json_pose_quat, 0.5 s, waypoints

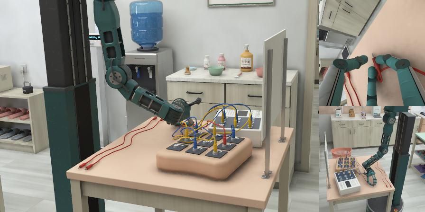R 284 267 19, -12 76 -64, 11 -63 -77, 20, tips 0 -19 153, 16 9 152, -16 9 152. Base. Camera 911 -1449 552, -39 89 -24, 92 39 -4
{"arm": {"position": [0.284, 0.267, 0.019], "rotation": [0.421, -0.903, -0.074, 0.033], "gripper": 0.020, "thumb": [0.000, -0.019, 0.153], "index": [0.016, 0.009, 0.152], "middle": [-0.016, 0.009, 0.152]}, "base": [0.000, 0.000, 0.000]}

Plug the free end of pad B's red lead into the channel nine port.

{"arm": {"position": [0.283, 0.267, 0.012], "rotation": [0.420, -0.904, -0.070, 0.032], "gripper": 0.010, "thumb": [0.000, -0.012, 0.150], "index": [0.010, 0.005, 0.149], "middle": [-0.009, 0.005, 0.149]}}
